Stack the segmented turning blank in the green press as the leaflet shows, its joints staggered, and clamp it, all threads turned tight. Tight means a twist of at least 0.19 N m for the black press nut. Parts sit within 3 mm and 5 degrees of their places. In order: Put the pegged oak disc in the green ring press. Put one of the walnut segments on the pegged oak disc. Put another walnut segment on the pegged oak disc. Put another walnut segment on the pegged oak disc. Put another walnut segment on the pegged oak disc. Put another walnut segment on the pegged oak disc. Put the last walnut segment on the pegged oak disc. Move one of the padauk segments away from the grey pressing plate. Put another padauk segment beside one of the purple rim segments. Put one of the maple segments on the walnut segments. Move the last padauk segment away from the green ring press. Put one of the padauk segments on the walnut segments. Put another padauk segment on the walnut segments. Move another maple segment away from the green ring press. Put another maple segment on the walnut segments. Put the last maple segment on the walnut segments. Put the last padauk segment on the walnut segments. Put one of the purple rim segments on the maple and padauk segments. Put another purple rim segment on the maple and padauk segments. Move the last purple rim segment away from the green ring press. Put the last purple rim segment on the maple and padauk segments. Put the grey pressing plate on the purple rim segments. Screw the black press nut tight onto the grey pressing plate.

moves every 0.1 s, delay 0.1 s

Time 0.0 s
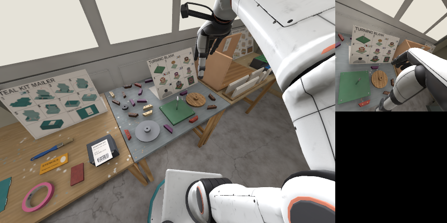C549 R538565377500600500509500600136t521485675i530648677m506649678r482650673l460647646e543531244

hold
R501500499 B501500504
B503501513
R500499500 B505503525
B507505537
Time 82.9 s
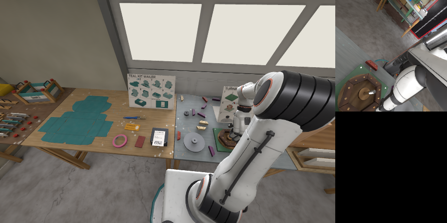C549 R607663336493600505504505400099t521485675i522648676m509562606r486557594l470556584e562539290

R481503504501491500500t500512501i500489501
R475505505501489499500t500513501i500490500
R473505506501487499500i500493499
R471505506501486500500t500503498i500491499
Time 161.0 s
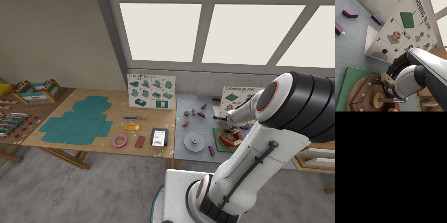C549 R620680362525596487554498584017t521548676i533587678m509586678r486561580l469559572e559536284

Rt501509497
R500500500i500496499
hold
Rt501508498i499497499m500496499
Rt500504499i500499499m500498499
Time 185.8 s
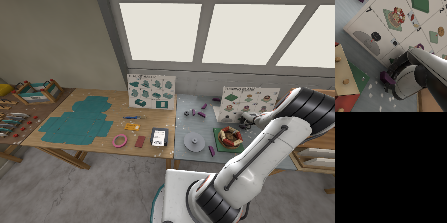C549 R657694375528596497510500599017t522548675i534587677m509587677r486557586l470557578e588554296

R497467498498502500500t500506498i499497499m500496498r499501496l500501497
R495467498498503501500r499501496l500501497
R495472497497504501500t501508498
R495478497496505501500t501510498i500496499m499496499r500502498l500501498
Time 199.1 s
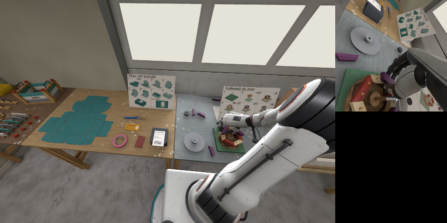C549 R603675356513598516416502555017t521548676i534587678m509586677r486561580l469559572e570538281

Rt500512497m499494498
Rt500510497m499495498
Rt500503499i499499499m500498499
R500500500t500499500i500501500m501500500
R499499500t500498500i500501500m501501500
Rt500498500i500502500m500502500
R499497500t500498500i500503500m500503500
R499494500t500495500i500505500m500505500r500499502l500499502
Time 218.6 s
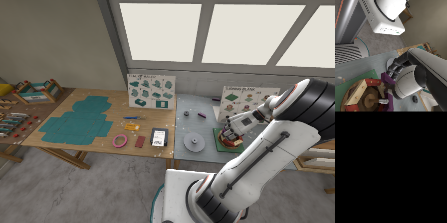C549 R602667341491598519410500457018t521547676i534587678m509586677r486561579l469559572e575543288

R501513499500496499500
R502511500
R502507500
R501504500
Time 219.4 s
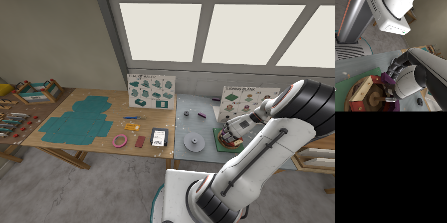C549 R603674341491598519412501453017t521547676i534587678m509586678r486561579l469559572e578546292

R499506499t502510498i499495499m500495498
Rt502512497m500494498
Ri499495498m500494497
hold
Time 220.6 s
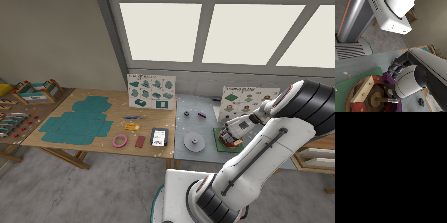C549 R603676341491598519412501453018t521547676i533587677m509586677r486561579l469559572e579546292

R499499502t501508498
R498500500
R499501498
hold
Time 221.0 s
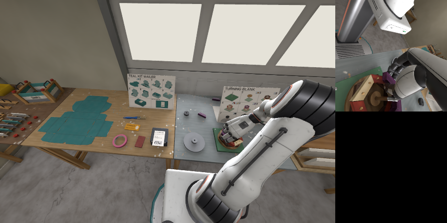C549 R603676341491598519412501453018t521547676i533587677m509586677r486561579l469559572e579546292

hold
hold
Rt500504499i500498500m500498500
R499499499t500501500i500500501m500499500
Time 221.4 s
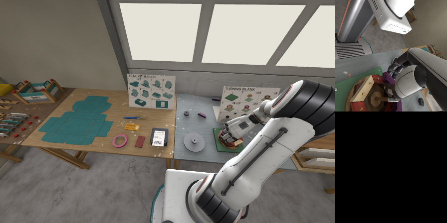C549 R603676341491598519412501453018t521547676i533587678m509586678r486561579l469559572e579546292

Rt500499500i500501500m500501500
R499499499t500498500i500502499m500502499
R499498499t500498499i500502499m500502499
R498495499t500497500i500503500m500503500
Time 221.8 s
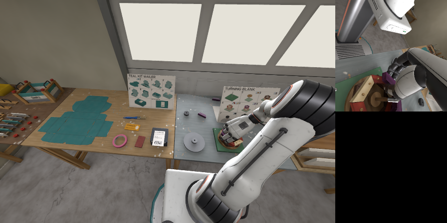C549 R603676341491598519412501453022t521545676i533589677m509588677r486561579l469559572e578546292

R498490499t500495500i500503500m500505500r500498505l501498505
R497485500m500505501l500498505
R491480506499497499500i500502501r500498509l501498508
R484478514497493498500r500498507
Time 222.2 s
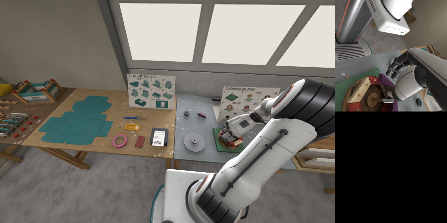C549 R601670342491598519413502451031t521540676i533593678m509593678r486559586l469557578e575544290

R473487526494489496500r500500505l500500504
R463498536493485495500r500500503l500500502
R458509540493483494500r500500503l500500502
R458513539493483494500
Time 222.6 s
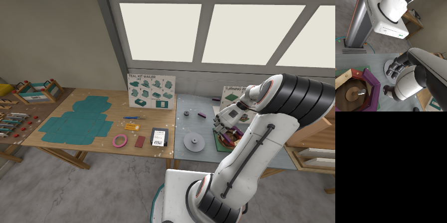C549 R587668355496600508425502434032t521540676i533594678m509593678r486558592l469556583e568546300

R460515538494483494500r500499502l501499502
R459515538495483493500
R460515536496484493500
R459515536497483493500
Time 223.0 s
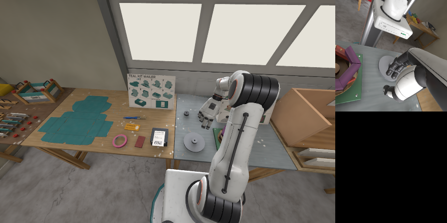C549 R570674371506600498444502417032t521540676i533593678m509593678r486557594l470555584e559557317

R460516536498483492500
R460516537498484492500
R460516537498484492500
R461515535499484492500
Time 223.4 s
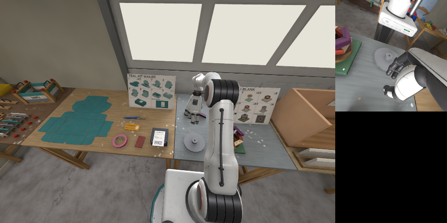C549 R554681387519598495467502406032t521540676i533593678m509594678r486557594l470555584e545572331

R468513528500486493500
R478509519501490495500
R490504509501495498500
hold
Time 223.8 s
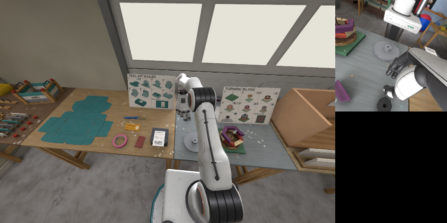C550 R544686396527596497482503402032t521540676i533593678m509594678r486557594l470555584e536583337

hold
R502499499
B500499500
B502490501
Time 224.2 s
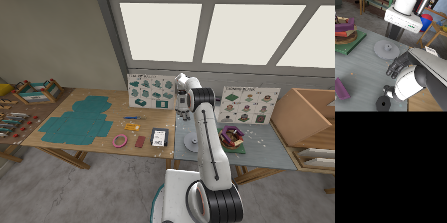C549 R544686397527596498482503402032t521540676i533593678m509594678r486557594l470555584e536583336

B505476501
B507464502
B507463502
B505473501
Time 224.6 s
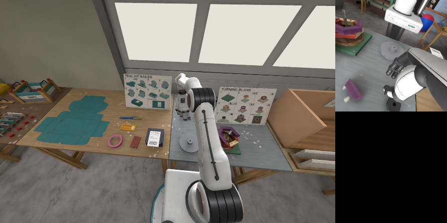C550 R544686397527596498482503402032t521540676i533593678m509594678r486557594l470555584e536583336

B504487500
B508490500
B517481501
B525470502
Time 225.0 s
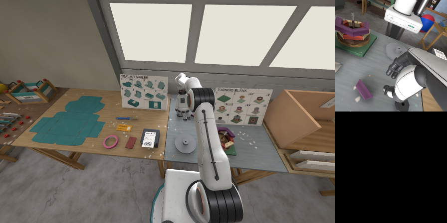C549 R544685397527596499482504402032t521540676i533593678m509594678r486557594l470555584e537583337

B528466501
B524471501
B515482501
hold
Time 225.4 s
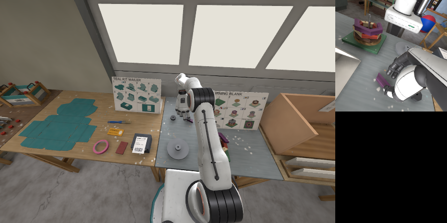C550 R543686396526597498482503402032t521540676i533593678m509594678r486557594l470555584e535583336

hold
hold
hold
hold
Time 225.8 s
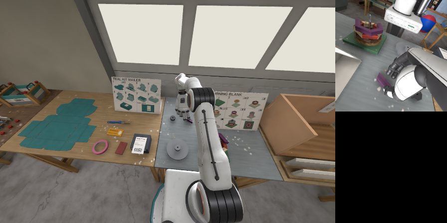C549 R544685397527596498482503402032t521540676i533593678m509594678r486557594l470555584e536583336

hold
hold
R501498497t500497501i500502500m500503500
R502497496t500493501i500507500m500507500
hold
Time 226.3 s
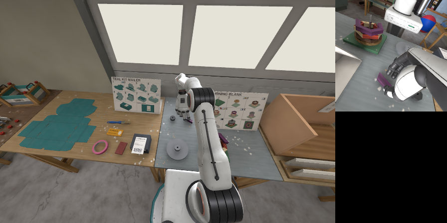C550 R544685396527596498482503402035t521538677i533595678m509595678r486557594l470555584e536582336

hold
hold
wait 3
R502499498
hold
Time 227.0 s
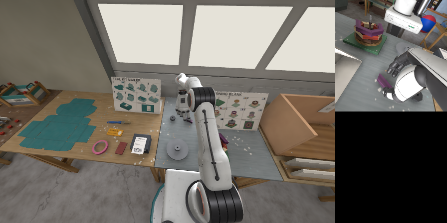C549 R544685396527596498482503402046t521533677i533600678m509600678r486557594l470555584e536581336

R502499498
hold
hold
hold
R501507497500498501500
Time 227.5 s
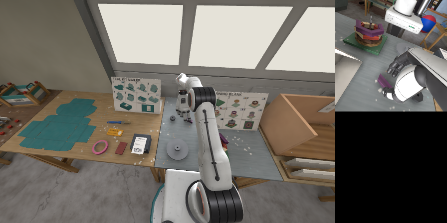C549 R545685396527596498482503402046t521533677i533600678m509600678r486557594l470555584e537581336

R502515496501496501500
R501519496501496501500
R500517498
R501513499500500500500
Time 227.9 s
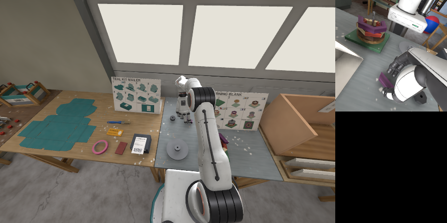C549 R545692395525597500486504401046t521533677i533600678m509600678r486557594l470555584e536583337

R501509499
R501504499
hold
Rm500501501
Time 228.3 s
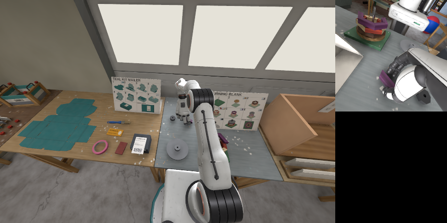C549 R545695395525597499486503401045t521533677i533600678m509600677r486557594l470555584e536584337

hold
Rt500506499i500496499m500499501
Rt500512500i500490500m500493501
Rt500513500i500488500m500490501
R501502500t500511500i500488500m500489501
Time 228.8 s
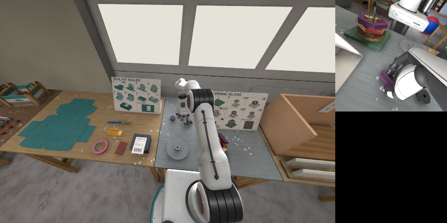C549 R545695395525597499486503401028t521543677i533591678m509594677r486557594l470555584e536585338

Rt500504500i500494500m500489501
Rt500499500i500499500m499496501
Rt501502499i500498499m499501500
Rt501509498i500495499m499500499r500500498l500500499
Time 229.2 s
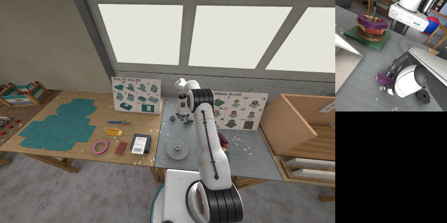C549 R545694395525597499486503401020t521546677i534587678m509588678r486557594l470555584e536585338

Rt501514496i499493498m500496498r500500496l501500496
Rt501516495i499491497m500494498r500500496
R501498499r500500496l501501496
R501484499r500500496l501501496
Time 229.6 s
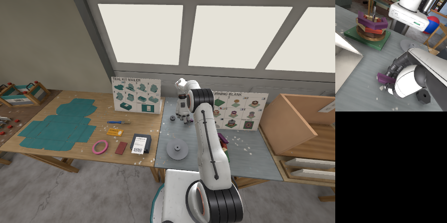C549 R545695395525597500486503401017t521549676i534585678m509588677r486557589l470556580e536584337

R501467499t502512497i498493498m499495499r500500496
R501453496t502510497r500501496l500501497
R503447492t502512497r500501496l500501497
R508448484t502513496i499492498m500494498r499501496l500501497
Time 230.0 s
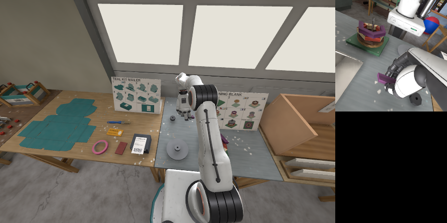C549 R545677394525597501486504401017t521548676i534586678m509588677r487557584l470557576e537573332

R512453474499500500500t502514496r499501497l500501497
R517462463i499491497r499502498
R520474456498500499500r500502498l500501498
R522484451497499499500
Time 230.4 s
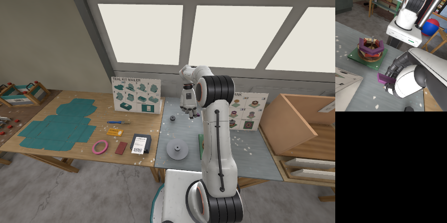C549 R552661380525597501487505401017t521548676i534585678m509588677r486559581l469559573e540556318

R523489448r500502499
R523492448
R523493448497500500500
R524493447
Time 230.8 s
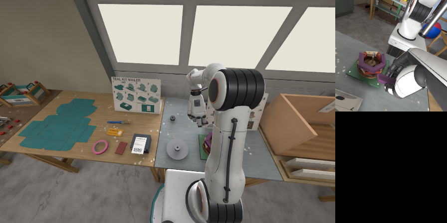C549 R562657358525597501489503401017t521548676i534585678m509588677r486561580l469559572e544543301

R523493449498500499500
R522493450498500499500
R520494455
R518498459497500500500
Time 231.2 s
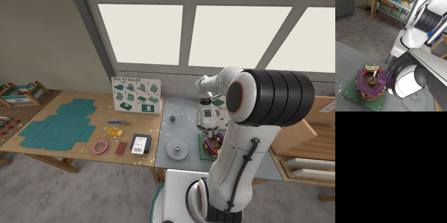C549 R571654338525597500490503401017t521548676i534585678m509588677r486561580l469559572e546535285

R517503462497499499500
R516512464
R514520467
R510525478
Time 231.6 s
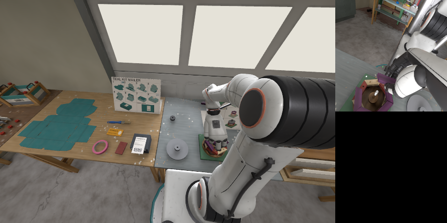C549 R578659322525597499491501400017t521548676i534585678m509588677r486561580l469559572e546533277

R505524489
R502514496
hold
R500499499
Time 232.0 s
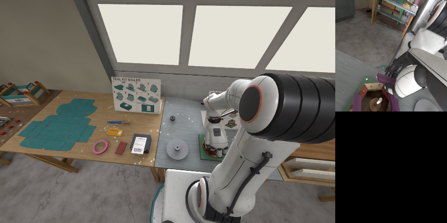C549 R579666319526597498491501400017t521548676i534585678m509588677r486561580l469559572e547534280

Rt502510497i498494498m500496498r499501499
hold
hold
R500500500
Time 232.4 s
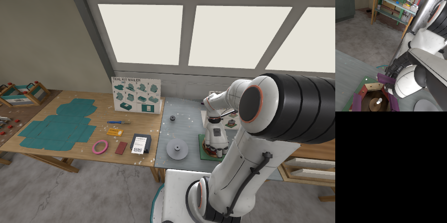C549 R579666319526597498491501400017t521548676i533585678m509588677r485561579l469559572e547534280

R500500501
hold
hold
hold
R501506501499503501500
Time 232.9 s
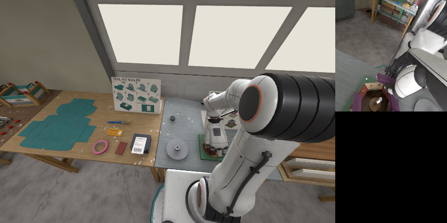C549 R579666320526597498491500400017t521548676i533585678m509588677r485561579l469559572e547534281

R502512502498505501500
R503513503499504500500i499493498
R501510502t502512497i499492498
R500507502t502514496m499495498
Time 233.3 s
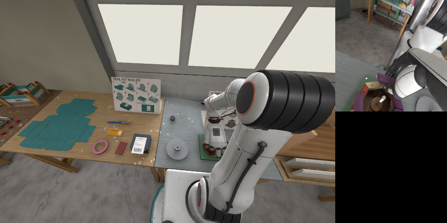C549 R579671320525597495485499401017t521548676i533585678m509588677r485561579l469559572e549536287

R500505502t502512497
R501504501t502510498i499493498m500497499
R501504499
R500505499
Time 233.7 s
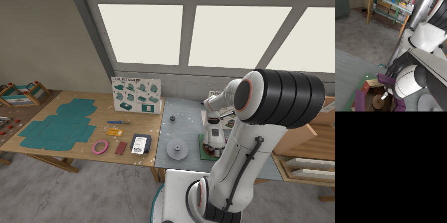C549 R580673321525597495485499401017t521548677i534585678m509588677r485561579l469559572e550537289

R500506499
hold
hold
Rt501508498i499495498
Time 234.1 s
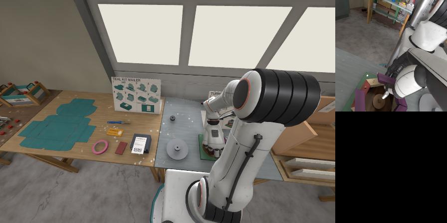C549 R579675321525597495485499401017t521548677i534585678m509588677r485561579l469559572e550537290

Rt500503499i500498499m500499499
R500500499t500499500i500501500m500501500
R500499498t500499500i500501500m500501500
R500497498t500498500i500502500m500502500
R500495498t500498500i500503500m500503500
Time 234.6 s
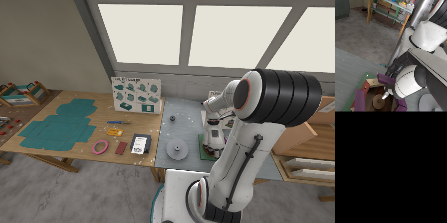C549 R579675321525597495485499401021t521545677i534587678m509589677r485561579l469559572e550537289

R500490499t500494500i500507500m500506500r500499502l500499502
R500485499l501496504
R498475502500498501500m500502501r500497508l500499506
R495468508500495501500t501499500m500499501r500498505l501499504
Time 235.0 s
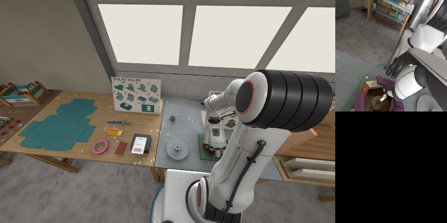C549 R579668321524597496487499401033t521540677i534594678m509595677r486559583l469556576e548535284

R488471522499488502500r501496506l501499508
R482482534498480504500r501497505l501499506
R479494543497476504500l501500505
R477502548497474504500r500500502
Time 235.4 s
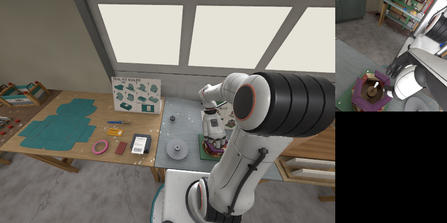C549 R572659335520598500513497401033t521540677i534594678m509594678r487555591l470556583e545535285

R476506550497472505500r499501502
R477507551498471506500
R479507550498471505500r500501502
R480508552498470505500
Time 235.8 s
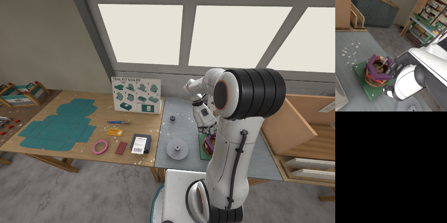C549 R562662356512599500552494415033t521540677i534594678m509594678r486556593l470556584e539541298

R483509552497470505500r500501501
R485509554497470505500
R487510555497469504500
R491511555497468504500
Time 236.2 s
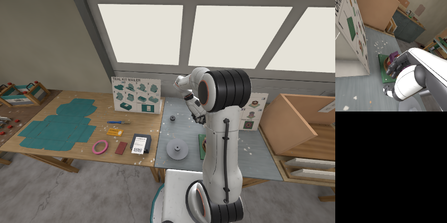C549 R555666379506600497584493446033t521540677i534594678m509594678r486557594l470556584e535548308

R494512556496467504500
R498512556496468503500
R502512555496468502500i500499500
R506512554496468501500
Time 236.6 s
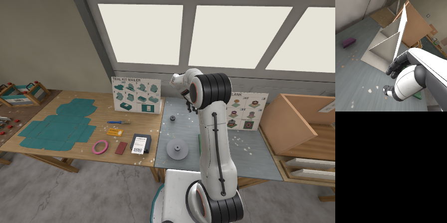C549 R554672403504599489599495491032t521540677i534594678m509594678r486557594l470556584e533557319

R510513554497468501500
R515513553497469501500
R525512547497471500500
R535511541498474499500
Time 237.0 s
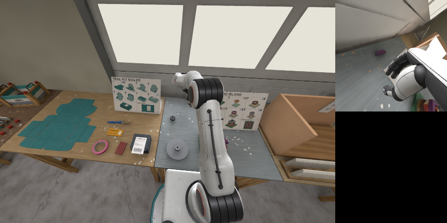C550 R560677425509598483593497536032t521540677i534593678m509594678r486557594l470556584e535566327

R541511538498477499500
R543510535498479500500
R546510531499480500500
R547509527500482499500
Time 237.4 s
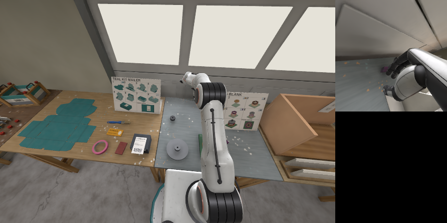C550 R578682440516597480577501563032t521540677i534593678m509593678r486557594l470556584e544575333

R540507521500486499500
R529505514501491500500
R515502507502496500500
hold
